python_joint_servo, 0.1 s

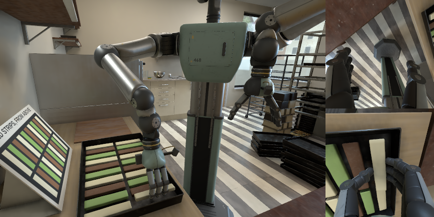R joints 78 33 -111 92 -51 -14 107, 546 -136 45, 16 14 -98, 77 60 21, 27, tips 0 -23 145, 23 22 146, 0 22 146, -23 22 146. L joints 126 38 -125 140 -62 10 -84, 361 175 276, 0 0 -100, 0 -100 0, 126, tips 0 76 145, 23 -74 147, 0 -74 147, -23 -74 147. Torso joints 837. Base. Camera 1014 14 472, -93 -25 -27, -27 96 2
right.servo_j([1.370, 0.575, -1.933, 1.606, -0.889, -0.247, 1.875])
right.gripper.move(0.027)
right.move_thumb(0.000, -0.023, 0.145)
right.move_index(0.023, 0.022, 0.146)
right.move_middle(0.000, 0.022, 0.146)
right.move_ring(-0.023, 0.022, 0.146)
left.servo_j([2.208, 0.659, -2.173, 2.445, -1.085, 0.182, -1.464])
left.gripper.move(0.126)
left.move_thumb(0.000, 0.076, 0.145)
left.move_index(0.023, -0.074, 0.147)
left.move_middle(0.000, -0.074, 0.147)
left.move_ring(-0.023, -0.074, 0.147)
torso.move(0.837)
base.move(0.000, 0.000, 0.000)

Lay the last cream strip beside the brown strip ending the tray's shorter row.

right.servo_j([1.361, 0.574, -1.936, 1.604, -0.875, -0.262, 1.868])
right.gripper.move(0.013)
right.move_thumb(0.000, -0.020, 0.144)
right.move_index(0.023, 0.019, 0.146)
right.move_middle(0.000, 0.019, 0.146)
right.move_ring(-0.023, 0.020, 0.146)
left.servo_j([2.208, 0.660, -2.174, 2.445, -1.085, 0.182, -1.464])
